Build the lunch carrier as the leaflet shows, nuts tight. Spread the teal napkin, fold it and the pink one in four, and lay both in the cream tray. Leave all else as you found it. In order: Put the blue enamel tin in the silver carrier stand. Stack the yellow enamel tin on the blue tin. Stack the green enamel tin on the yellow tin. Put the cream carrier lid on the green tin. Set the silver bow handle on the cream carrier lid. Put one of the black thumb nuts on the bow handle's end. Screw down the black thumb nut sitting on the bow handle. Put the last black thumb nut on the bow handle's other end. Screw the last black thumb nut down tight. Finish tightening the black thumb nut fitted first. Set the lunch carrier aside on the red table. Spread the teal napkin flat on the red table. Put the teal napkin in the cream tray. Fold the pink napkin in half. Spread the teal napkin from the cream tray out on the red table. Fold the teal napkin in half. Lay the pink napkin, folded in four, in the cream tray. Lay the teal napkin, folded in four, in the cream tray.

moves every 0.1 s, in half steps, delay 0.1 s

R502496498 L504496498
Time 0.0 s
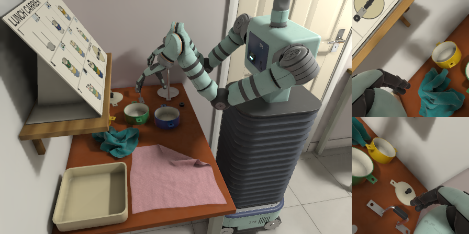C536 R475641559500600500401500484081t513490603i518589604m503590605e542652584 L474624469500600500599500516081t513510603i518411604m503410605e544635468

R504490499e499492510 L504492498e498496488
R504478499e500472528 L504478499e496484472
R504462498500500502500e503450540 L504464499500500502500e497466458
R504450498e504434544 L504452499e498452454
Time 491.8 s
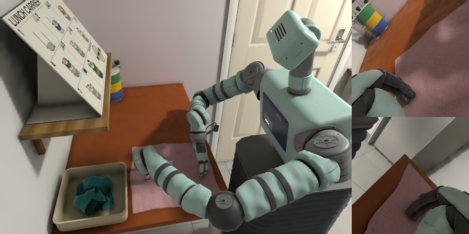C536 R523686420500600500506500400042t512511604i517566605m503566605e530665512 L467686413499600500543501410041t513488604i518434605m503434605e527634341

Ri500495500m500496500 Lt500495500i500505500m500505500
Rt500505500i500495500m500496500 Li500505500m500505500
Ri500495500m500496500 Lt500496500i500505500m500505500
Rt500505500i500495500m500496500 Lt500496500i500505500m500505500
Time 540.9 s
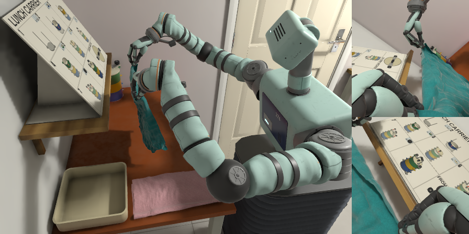C536 R456604483465592484427462443000t512536606i517541605m503539606e534615542 L467604423474594524547534418000t510466605i519461604m503459607e526606340

L501498496500508500500
hold
hold
hold
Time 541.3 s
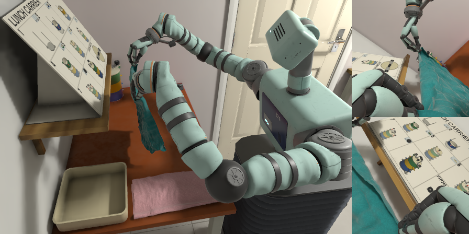C536 R456604483465592484426462444000t512536606i517541605m503539606e534615542 L467604422476594526542534416000t510466605i519461604m503459607e525607341

hold
hold
hold
hold
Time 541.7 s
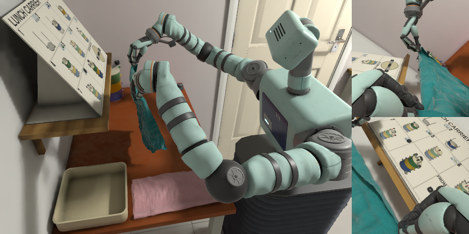C536 R456604483465592484426462444000t512536606i517541605m503539606e534615542 L467604423476594526542534416000t510466605i519461604m503459607e525607341

hold
hold
hold
hold
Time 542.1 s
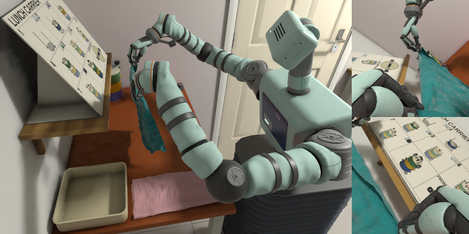C536 R456604483465592484426462444000t512536606i517541605m503539606e534615542 L467604423476594526542534416000t510466605i519461604m503459607e525607341

hold
hold
hold
hold
R523496505 L523498505
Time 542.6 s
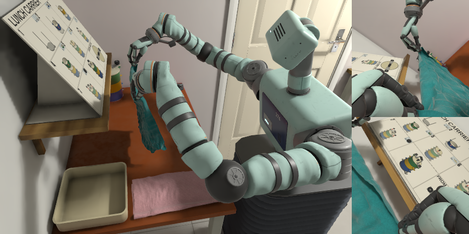C536 R456604483465592484426462444000t512536606i517541605m503539606e534615542 L467604423476594526542534416000t510466605i519461604m503459607e525607341

R544496513 L546496512
R567494522e553494536 L567494520
R582492528e570490542 L582492524
R586494527e576488539 L588494527500500498500
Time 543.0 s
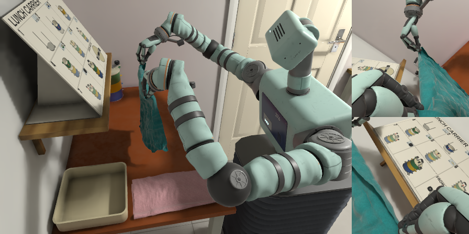C536 R466604487464592484426461444000t512536606i517541605m503539606e541614548 L478604426475593526542534416000t510466605i519461604m503459607e526606338

R588496525502500500500e575496533 L586496527
R588496525e557524523 L586496525e502486500
R586496527e540548517 L586494525
R586496529 L584496528
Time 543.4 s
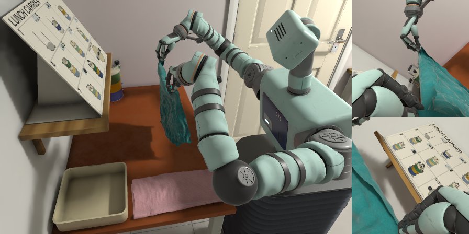C536 R485604493463592485427461444000t512536606i517541605m503539606e557615555 L497604433476594525543534416000t510466605i519461604m503459607e528603336

R586496529 L584496528
R584502526 L584504526
R577510522 L577512522
R559526517 L558526515
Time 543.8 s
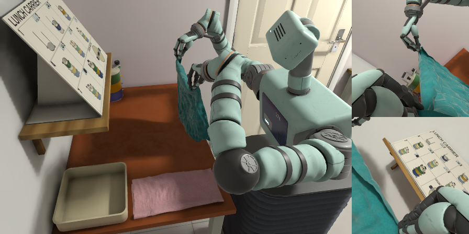C536 R503604500463592484427461444000t512536606i517541605m503539606e565626557 L514604439476594525543534416000t510466605i519461604m503459607e528596338

R539540509 L537538509
R525540503 L523540503
R514532502e509542491 L516532500
R510516501 L510518499
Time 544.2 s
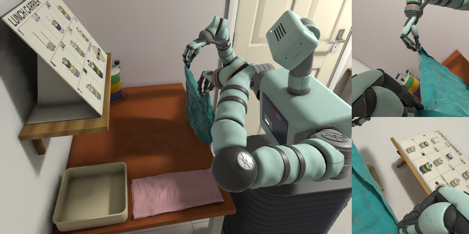C536 R510613502464592485427462444000t512536606i517541605m503539606e571637557 L522613441476594526543534416000t510466605i519461604m503459607e527597340

hold
hold
R502496498
hold
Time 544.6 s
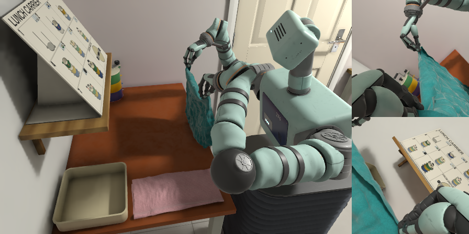C536 R511614502464592485426462444000t512536606i517541605m503539606e572641556 L522614442476594525542534416000t510466605i519461604m503459607e527599340

hold
hold
R491512495500498500500 L491512495
R477530493 L477528493498500502500
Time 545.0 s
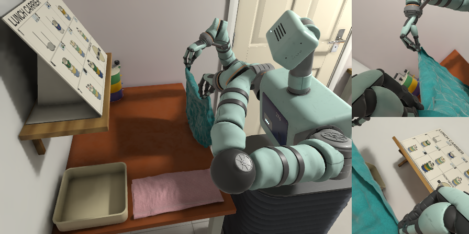C536 R511615502464592485427462444000t512536606i517541605m503539606e571640556 L522615441476594525542534416000t510466605i519461604m503459607e527599340

R467542492502496502500 L465542492496498502500e493548495
R459548491502494502500 L459548491496498502500
R452550490502492502500 L454552490496500502500
R450550488504492501500e470546470 L450552488496500502500
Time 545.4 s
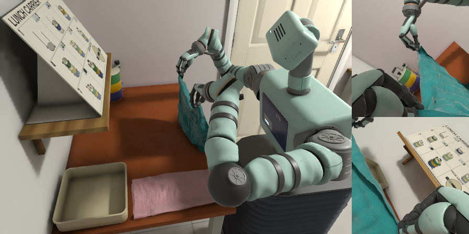C536 R502625501465592484429462441000t512536606i517541605m503539606e569648553 L513625440475594523543532415000t510466605i519461604m503459607e526608339

R446550489504492503500 L444552487495500505500
R440550487504492503500 L440550487495498505500
R436550488504492503500 L438550488495498505500
R436550488504492503500e460540455 L438552488495498505500
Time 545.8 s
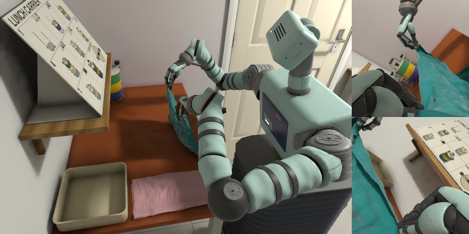C536 R489637498464592484434463435000t512536606i517541605m503539606e562658546 L500637437473594519542530414000t510466605i519461604m503459607e526618337

R438550486504492503500e460540453 L438552488
R440550486504492503500e464534454 L440550486496500502500
R442550487504492503500e466528454 L442550487495500505500
R442548489504494503500e468524454 L444548489495498505500
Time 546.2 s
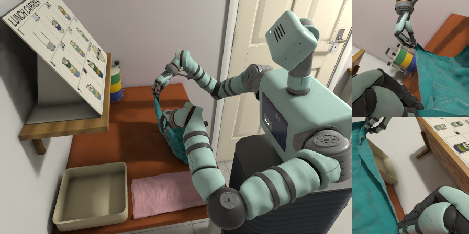C536 R474649495464592485439464430000t512536606i517541605m503539606e554666536 L486649434471594516542527413000t510466605i519461604m503459607e527626337

R444548491504494503500e468522456 L446548489497498504500
R446548491504494501500e468518458 L446548489497498504500
R446548489504494501500 L446550489496498502500
R444548489504494503500 L446548489496500502500
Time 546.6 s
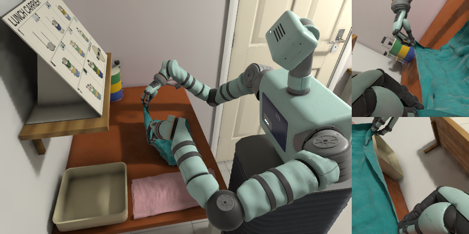C536 R462661493464592485443466425000t512536605i517541605m503539606e548670527 L473661432468594512542525413000t510466605i519461604m503459607e527632340

R446548491504494503500 L448548488497500504500
R450546490504494503500 L450546490497498504500
R459542493 L459544491497498504500
R467540494502498504500 L469540492
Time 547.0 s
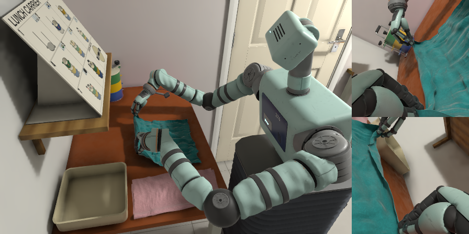C536 R450672491463592486448467421000t511536605i517541605m503539606e542671519 L461672430467594509542524412000t510466605i519461604m503459607e527637344

R475536495502496502500 L477536493498498502500
R481532496502496502500e485502474 L481534494
R485530496502498502500 L485530496498500502500
R487524496 L490526497
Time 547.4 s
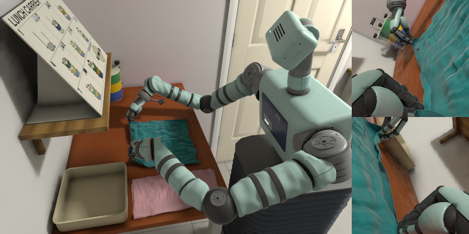C536 R444681490462592486450467420000t511536605i517540605m503539606e539672514 L455681429465594508542523412000t510466605i519461604m503459607e527640348

R494512497502500502500 L494512497498500502500
L500500498
hold
hold
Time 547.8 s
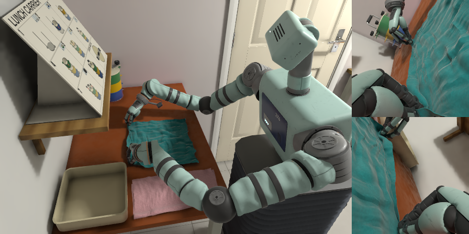C536 R442684489462591487451468419000t511536605i517540605m503539606e538672512 L454684428465593507542522412000t510466605i519461604m503459607e527642350

R502496500
Rt502514495 Li498507497
Rt502505498i501501500m500503499 Lt503495498i499499500m501499499
Rt501488501i501516502m500519502 Lt503511500i501485502m500485500
R502494500t501476500i501524501m500528501 Lt502522499i500475501m500476499
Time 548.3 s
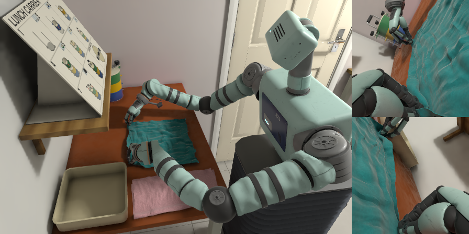C536 R442684490462591487451468419000t512536605i518541605m503541606e538672512 L454684428465593507542522412000t510466605i519460605m503458606e527642350

Rt502477499i500523500m501523499 Lt502525499i500474500m501480499
Rt500482498i500517498m501514497 Lt500517499i498481499m501485499
Rm501505498 Li498491499
Lt500502500i499497500m500496500
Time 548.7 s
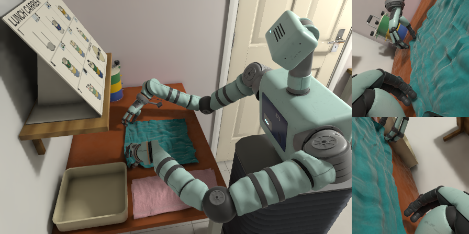C536 R442684490462591487451468419040t513514605i518565605m503566605e538672512 L454684428465593507542522412041t512488604i518433605m504435605e527642350

hold
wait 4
R502494498 L504494498
hold
hold
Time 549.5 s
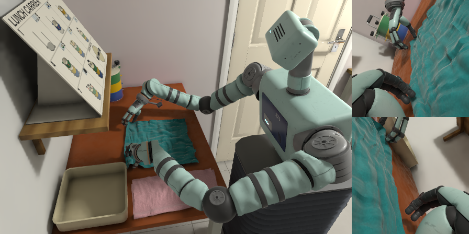C536 R442684490462591487451468419044t512511604i518568605m504567605e538672512 L454684428465593507542522412045t512489604i518432605m504433605e527642350

R502492500 L502492498
R500480500 L499480496
R498464502 L499466492
R496448502 L496450488
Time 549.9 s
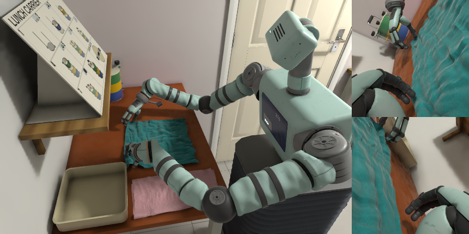C536 R442682490462591487451468419044t512511604i518568605m504567605e537671513 L453682428464593507542522412045t512489604i518432605m504433605e527641350

R495440505 L494442485
R495448505 L494448487
R496460502 L497460490
R498476500 L499476494
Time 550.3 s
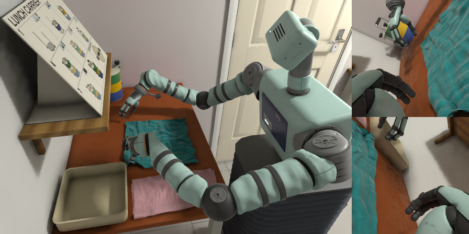C536 R440671491462591487451468419044t512511604i518568605m504567605e533666515 L452671426464593507542522412045t512489604i518432605m504433605e525635347

hold
hold
hold
R507500489502494498500 L519500510499502496500
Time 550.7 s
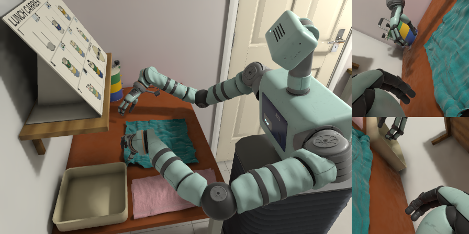C536 R440669491462591487451468419044t512511604i518568605m504567605e532665516 L451669425465593507542522412045t512489604i518432605m504433605e525634347

R511502478503488494500 L537502523497506494500
R514504466507484491500 L553506536497510490500
R515508458509480489500 L564508544496512488500
R517508456508478487500 L567508548496512486500
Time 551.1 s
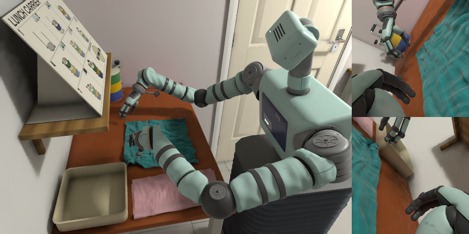C536 R442671486468594487457473414044t512511604i518568605m504567605e531664515 L460671431470595507538518409045t512489604i518432605m504433605e525634348

R517508456508476487500e475484477 L569510548496512486500
R517508456508476487500 L571510549496514486500
R516510454510476487500 L569510550494514487500
R517510456510476487500 L569510550494514487500
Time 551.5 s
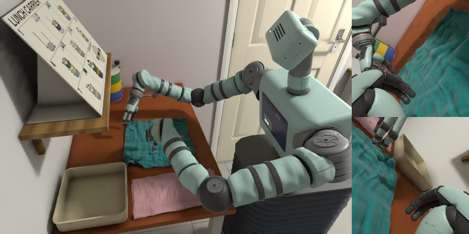C536 R446674476480597489471483406044t512511604i518568605m504567605e527661512 L475673443480598506531512406045t512489604i518432605m504433605e524634352

R517508456508478487500 L569508548496514486500
R516508454509478489500 L569510548496512486500
R516508454509476489500 L569510550496512488500
R517508456508478487500 L569508548496514488500
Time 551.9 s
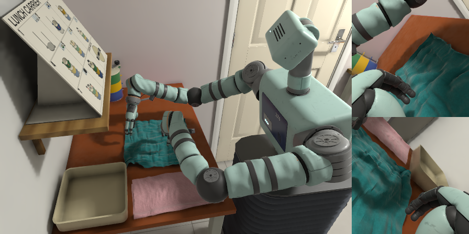C536 R449677467490599493487492401044t512511604i518568605m504567605e522657507 L490676454491600504522506403045t512489604i518432605m504433605e523634360

R517508458508480487500 L566508544496512486500
R514506466507484491500 L551506536497510490500
R509502477505488495500 L535504524497506494500
R506498487502494498500 L520500512499504496500
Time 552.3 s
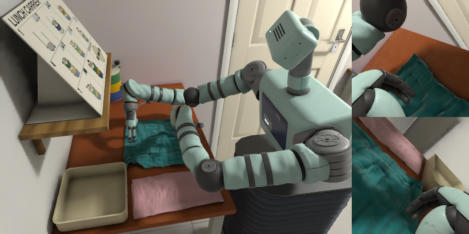C536 R452679459499600498501498400044t512511604i518568605m504567605e518653501 L502679463499600501514501401045t512489604i518432605m504433605e523635368

hold
hold
hold
hold
R504510498 L502512498
